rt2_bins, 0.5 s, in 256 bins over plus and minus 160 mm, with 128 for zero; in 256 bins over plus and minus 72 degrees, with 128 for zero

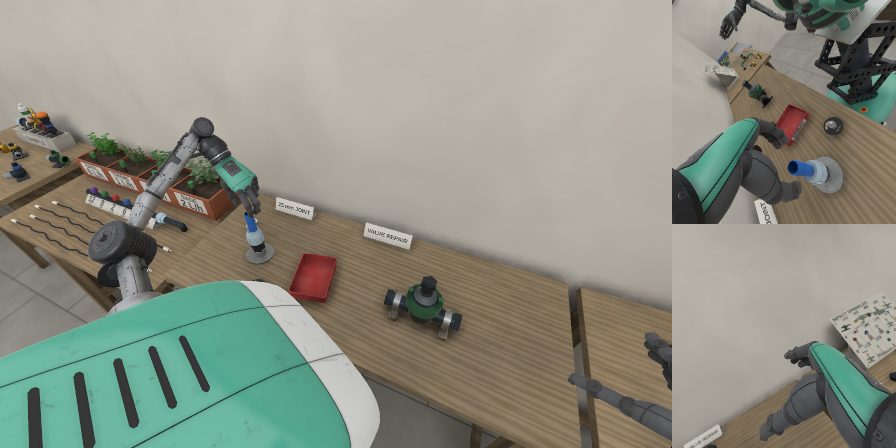R 442 -331 315, 61 70 -37, 79 -54 28, 96, tips 15 -12 123, 21 106 124, 4 106 125, -13 107 122, -28 104 102. L 441 478 209, 6 3 -100, 2 100 4, 58, tips 15 -10 124, 23 -84 125, 6 -84 125, -10 -40 66, -21 -39 59. Base. Camera 80 -144 748, 57 46 -68, 60 -80 -4

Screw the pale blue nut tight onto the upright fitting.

0 128 128 128 128 128 128 0 128 128 128 128 128 128 128 128 128 128 128 128 128 128 128 78 94 151 148 101 125 100 128 128 128 128 128 128 128 128 128 128 128 128 128 128 128 128 128 128
